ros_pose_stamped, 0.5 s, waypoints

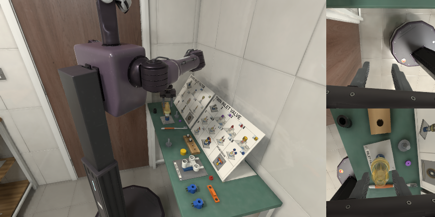R 476 45 135, 0 0 -100, 72 -70 0, 45. L 315 237 120, 0 0 -100, -65 -76 0, 44. Base. Camera -348 -632 701, 66 57 -49, 66 -75 0
right_pose: {position: {x: 0.4758, y: 0.0446, z: 0.1347}, orientation: {x: 0.921, y: 0.389, z: -0.001, w: 0.002}}
right_gripper: {position: 0.0451}
left_pose: {position: {x: 0.3151, y: 0.2367, z: 0.1199}, orientation: {x: 0.937, y: -0.348, z: 0.001, w: 0.001}}
left_gripper: {position: 0.0444}
base: {forward: 0.0000, left: 0.0000, turn_left: 0.000}

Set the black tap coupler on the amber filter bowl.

right_pose: {position: {x: 0.4529, y: -0.0307, z: 0.1833}, orientation: {x: 0.921, y: 0.389, z: -0.001, w: 0.002}}
left_pose: {position: {x: 0.4009, y: 0.2169, z: 0.1125}, orientation: {x: 0.982, y: -0.187, z: 0.000, w: 0.003}}
left_gripper: {position: 0.0544}
base: {forward: 0.0000, left: 0.0001, turn_left: 0.000}
